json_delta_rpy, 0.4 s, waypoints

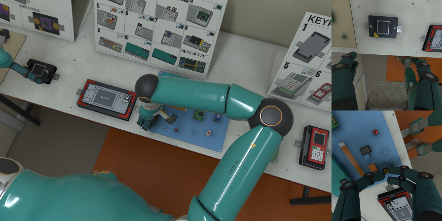R 399 -44 886, -1 -1 -100, -92 38 0, 4, tips 0 -12 130, 12 11 131, -12 7 130. L 380 393 990, 1 -1 -100, 0 -100 1, 126, tips 0 75 145, 12 -74 147, -12 -74 147. Base. Camera 134 -175 1794, 31 10 -94, 29 -96 -1

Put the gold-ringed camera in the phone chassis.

{"right": {"position": {"x": 29.9, "y": 82.1, "z": 14.0}, "rotation": {"roll": 0.0, "pitch": -0.4, "yaw": 3.4}, "grip": 0.01, "thumb": {"thumb_x": 0.0, "thumb_y": 2.0, "thumb_z": -1.1}, "index": {"index_x": 0.0, "index_y": -3.1, "index_z": -1.4}, "middle": {"middle_x": 0.0, "middle_y": 0.4, "middle_z": -0.1}}, "left": {"position": {"x": -0.1, "y": -0.1, "z": 0.2}}, "base": {"forward": 0.0, "left": -0.1, "turn_left": 0.0}}
